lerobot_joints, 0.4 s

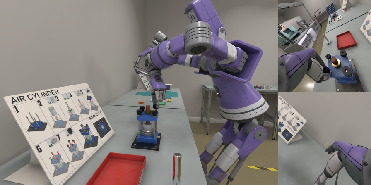R joints 124 37 -70 114 -110 101 -108, 496 -81 338, 0 0 -100, 100 0 0, 96, tips 15 -12 123, 21 106 124, 4 106 125, -13 107 122. L joints 136 42 -119 109 92 -108 169, 442 258 170, 0 0 -100, 28 -96 0, 9, tips 16 -30 124, 15 -64 125, 7 -45 63, -10 -43 56. Torso joints 436. Base. Camera 505 1025 350, 2 -99 -16, -100 -2 0
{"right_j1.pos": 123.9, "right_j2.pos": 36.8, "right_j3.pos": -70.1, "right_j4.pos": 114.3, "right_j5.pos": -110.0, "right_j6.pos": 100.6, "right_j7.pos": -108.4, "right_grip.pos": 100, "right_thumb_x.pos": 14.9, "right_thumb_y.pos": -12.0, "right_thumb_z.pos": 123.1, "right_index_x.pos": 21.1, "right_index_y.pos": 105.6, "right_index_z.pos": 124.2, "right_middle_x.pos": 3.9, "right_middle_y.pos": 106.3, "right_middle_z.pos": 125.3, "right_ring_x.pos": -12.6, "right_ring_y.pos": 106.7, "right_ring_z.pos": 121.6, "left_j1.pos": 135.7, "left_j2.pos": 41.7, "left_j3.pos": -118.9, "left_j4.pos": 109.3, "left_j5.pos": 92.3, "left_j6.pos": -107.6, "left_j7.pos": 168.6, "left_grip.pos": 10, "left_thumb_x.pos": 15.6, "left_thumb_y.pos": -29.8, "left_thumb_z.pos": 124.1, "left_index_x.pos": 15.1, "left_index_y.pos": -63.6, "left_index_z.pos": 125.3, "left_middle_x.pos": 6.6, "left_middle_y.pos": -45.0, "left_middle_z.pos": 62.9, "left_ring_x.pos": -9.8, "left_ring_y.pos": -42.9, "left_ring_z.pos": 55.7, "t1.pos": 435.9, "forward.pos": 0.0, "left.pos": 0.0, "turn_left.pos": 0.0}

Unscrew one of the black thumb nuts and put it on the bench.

{"right_j1.pos": 123.9, "right_j2.pos": 36.8, "right_j3.pos": -70.1, "right_j4.pos": 114.3, "right_j5.pos": -110.0, "right_j6.pos": 100.6, "right_j7.pos": -108.4, "right_grip.pos": 100, "right_thumb_x.pos": 14.9, "right_thumb_y.pos": -12.0, "right_thumb_z.pos": 123.1, "right_index_x.pos": 21.1, "right_index_y.pos": 105.6, "right_index_z.pos": 124.3, "right_middle_x.pos": 3.9, "right_middle_y.pos": 106.3, "right_middle_z.pos": 125.3, "right_ring_x.pos": -12.6, "right_ring_y.pos": 106.7, "right_ring_z.pos": 121.6, "left_j1.pos": 138.3, "left_j2.pos": 41.0, "left_j3.pos": -121.4, "left_j4.pos": 109.3, "left_j5.pos": 94.0, "left_j6.pos": -106.3, "left_j7.pos": 168.2, "left_grip.pos": 0, "left_thumb_x.pos": 17.4, "left_thumb_y.pos": -41.0, "left_thumb_z.pos": 121.0, "left_index_x.pos": 16.4, "left_index_y.pos": -52.9, "left_index_z.pos": 122.3, "left_middle_x.pos": 6.6, "left_middle_y.pos": -45.2, "left_middle_z.pos": 63.1, "left_ring_x.pos": -9.8, "left_ring_y.pos": -42.5, "left_ring_z.pos": 56.1, "t1.pos": 435.9, "forward.pos": -0.1, "left.pos": 0.1, "turn_left.pos": 0.0}
